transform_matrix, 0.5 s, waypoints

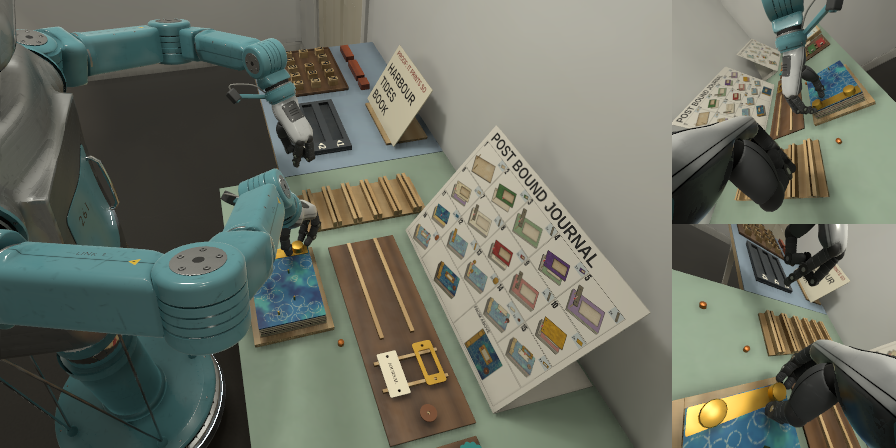R 497 -58 63, -11 -10 -99, 76 63 -14, 31, tips 15 24 125, 22 70 126, 4 69 125. L 537 117 127, 0 0 -100, -47 88 0, 0, tips 21 -44 80, 17 -46 124, 6 -44 75. Base. Camera 425 -648 781, 17 65 -74, 97 -25 1
right matrix: -0.641 0.760 -0.107 0.497 0.768 0.633 -0.097 -0.058 -0.006 -0.145 -0.989 0.063; gripper: 0.031; thumb: 0.015 0.024 0.125; index: 0.022 0.070 0.126; middle: 0.004 0.069 0.125
left matrix: -0.884 -0.467 -0.002 0.537 -0.467 0.884 -0.002 0.117 0.003 -0.001 -1.000 0.127; gripper: 0.000; thumb: 0.021 -0.044 0.080; index: 0.017 -0.046 0.124; middle: 0.006 -0.044 0.075
base: 0.000 0.000 0.000

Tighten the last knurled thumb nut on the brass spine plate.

right matrix: -0.997 0.080 -0.012 0.499 0.080 0.987 -0.139 -0.058 0.000 -0.139 -0.990 0.064; thumb: 0.014 0.023 0.125; index: 0.022 0.069 0.126
left matrix: -0.884 -0.467 -0.002 0.537 -0.467 0.884 -0.003 0.117 0.003 -0.001 -1.000 0.127; index: 0.017 -0.047 0.125
base: 0.000 0.000 0.001
